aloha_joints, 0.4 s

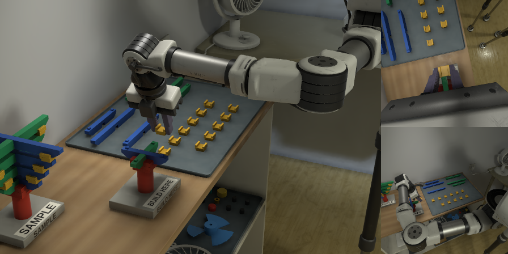R joints -66 91 90 95 67 88 84, 718 93 151, -14 -35 -93, -92 39 -1, 25. Torso joints 671. Base. Camera 647 1374 814, 0 -89 -46, -100 -1 1
[-1.155, 1.582, 1.565, 1.664, 1.177, 1.528, 1.466, 0.23, 0.671, 0.000, 0.000, 0.000]

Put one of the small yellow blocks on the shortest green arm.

[-1.123, 1.581, 1.565, 1.503, 1.180, 1.577, 1.584, 0.00, 0.671, 0.000, 0.000, 0.000]
